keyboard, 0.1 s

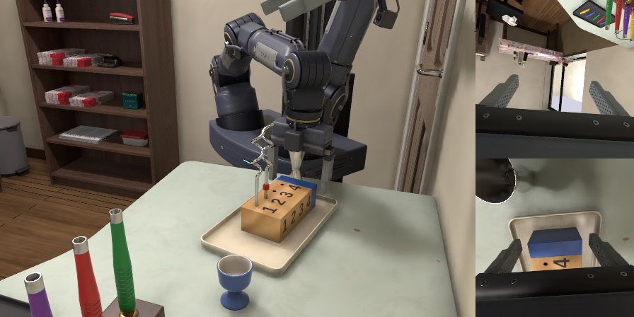R 124 362 749, -2 100 -1, 84 1 -54, 104. L 58 26 612, -90 43 -13, 14 1 -99, 110. Camera 1216, 0 39 92, 100 0 0

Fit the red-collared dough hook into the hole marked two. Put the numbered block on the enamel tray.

R> d3 r15 w5
